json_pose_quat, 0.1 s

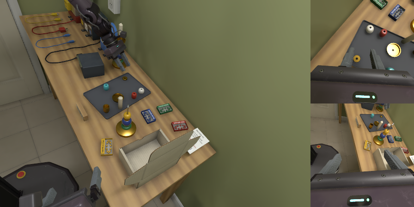R 354 -190 211, 10 82 -57, 91 16 38, 110. L 556 397 104, 50 -38 -78, -61 -80 0, 40. Base. Camera 434 -367 713, 27 61 -74, 96 -22 17
{"right": {"position": [0.354, -0.190, 0.211], "rotation": [0.218, -0.503, -0.728, -0.411], "gripper": 0.110}, "left": {"position": [0.556, 0.397, 0.104], "rotation": [0.108, 0.894, -0.301, 0.313], "gripper": 0.040}, "base": [0.000, 0.000, 0.000]}

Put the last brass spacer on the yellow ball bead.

{"left": {"position": [0.560, 0.414, 0.102], "rotation": [0.113, 0.890, -0.312, 0.311]}}
